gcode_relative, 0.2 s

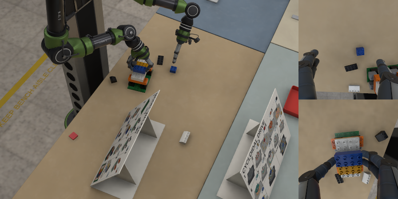R 225 44 111, -1 -1 -100, -94 -33 1, 57, tips 0 -36 144, 12 38 147, -12 38 147. L 331 265 113, 0 0 -100, 9 -100 0, 126, tips 0 79 144, 12 -78 144, -12 -79 144. Base. Camera 941 -926 1536, -32 48 -82, 81 58 2

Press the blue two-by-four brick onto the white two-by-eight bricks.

T1 G91 G1 X0.1 Y0.0 Z-4.1 A0.0 B0.0 C0.0 S42.3
